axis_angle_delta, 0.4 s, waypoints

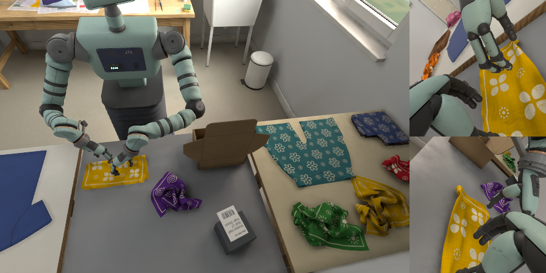R 437 -125 843, 2 -1 -100, 46 89 0, 49, tips 13 9 105, 17 70 105, 3 70 105. L 501 -34 842, 2 1 -100, -44 90 0, 50, tips 12 -8 104, 18 -70 105, 3 -70 106. Base. Camera 988 191 1704, -58 14 -80, 16 99 6

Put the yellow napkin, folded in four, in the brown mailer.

right position: 1.4 4.3 -1.6; rotation: -0.04 -0.17 0.98 22.4; gripper: 5.0; thumb: 0.0 0.0 0.0; index: 0.0 0.0 0.0; middle: 0.0 0.0 0.0
left position: 1.9 -4.4 -1.6; rotation: 0.05 -0.16 -0.99 22.9; gripper: 5.0; thumb: 0.0 0.1 0.0; index: 0.0 0.0 0.0; middle: 0.0 0.0 0.0
base: 0.0 0.0 0.0
